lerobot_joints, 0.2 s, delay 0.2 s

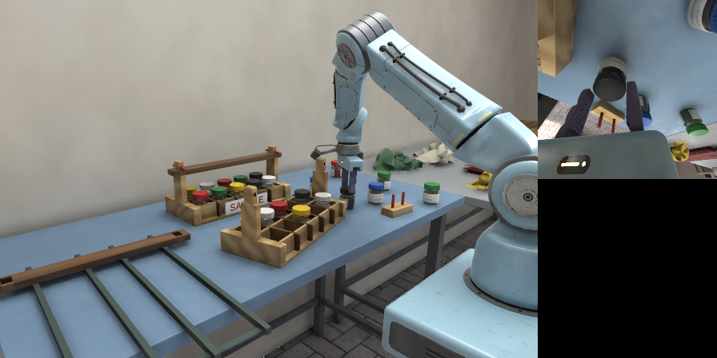R joints -4 51 -41 93 -122 -60 -94, 578 -207 72, 1 0 -100, 83 -55 0, 50. Torso joints 519. Base. Camera -93 696 383, 72 -64 -26, -67 -75 0
{"j1.pos": -3.7, "j2.pos": 51.3, "j3.pos": -41.4, "j4.pos": 93.3, "j5.pos": -122.1, "j6.pos": -60.4, "j7.pos": -94.2, "grip.pos": 69, "t1.pos": 519.1, "forward.pos": 0.0, "left.pos": 0.0, "turn_left.pos": 0.0}

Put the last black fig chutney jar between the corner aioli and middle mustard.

{"j1.pos": -3.7, "j2.pos": 52.0, "j3.pos": -40.8, "j4.pos": 94.5, "j5.pos": -121.5, "j6.pos": -58.4, "j7.pos": -95.9, "grip.pos": 69, "t1.pos": 519.1, "forward.pos": 0.0, "left.pos": 0.0, "turn_left.pos": 0.0}
